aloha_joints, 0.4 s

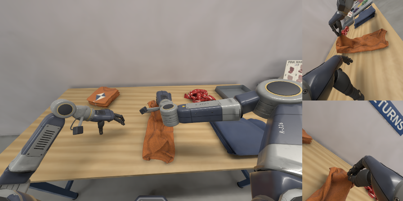R joints 25 102 -106 108 24 -72 104, 575 -48 987, 53 2 -85, 85 3 53, 0, tips 15 40 125, 24 50 126, 6 48 125, -10 43 56, -22 42 51. L joints 68 58 -66 107 84 -84 -31, 439 209 924, 4 -6 -100, -50 86 -7, 96, tips 15 12 123, 24 -106 124, 7 -107 125, -10 -40 66, -22 -39 60. Torso joints 516. Base. Head 0 40. Camera 118 1 1386, 76 0 -65, 0 -100 0
[1.187, 1.006, -1.146, 1.864, 1.473, -1.468, -0.545, 1.00, 0.015, 0.012, 0.123, 0.024, -0.106, 0.124, 0.007, -0.107, 0.125, -0.010, -0.040, 0.066, -0.022, -0.039, 0.060, 0.443, 1.779, -1.854, 1.881, 0.414, -1.258, 1.809, 0.00, 0.015, 0.040, 0.125, 0.024, 0.050, 0.126, 0.006, 0.048, 0.125, -0.010, 0.043, 0.056, -0.022, 0.042, 0.051, 0.516, 0.000, 0.000, 0.000, -0.001, 0.701]

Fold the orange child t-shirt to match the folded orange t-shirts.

[1.200, 1.003, -1.145, 1.885, 1.475, -1.472, -0.539, 1.00, 0.016, 0.013, 0.123, 0.024, -0.106, 0.124, 0.007, -0.107, 0.125, -0.010, -0.040, 0.067, -0.021, -0.039, 0.060, 0.446, 1.785, -1.849, 1.901, 0.414, -1.274, 1.814, 0.00, 0.021, 0.082, 0.100, 0.017, 0.028, 0.115, 0.004, 0.029, 0.112, -0.010, 0.043, 0.056, -0.021, 0.041, 0.052, 0.516, -0.019, 0.000, 0.000, -0.001, 0.701]
